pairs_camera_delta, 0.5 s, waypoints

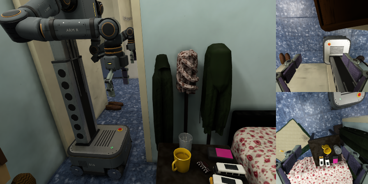R -73 -9 602, 9 89 44, 38 -44 81, 106. L -32 -245 1214, 9 92 37, -17 38 -91, 106. Camera 1060, -10 -93 -37

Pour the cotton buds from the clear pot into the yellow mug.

R: position x=+63 y=-32 z=+5 rotation rx=+15.2 ry=+29.0 rz=+14.4 | L: position x=+1 y=+0 z=+0 rotation rx=-0.1 ry=+0.0 rz=+0.0
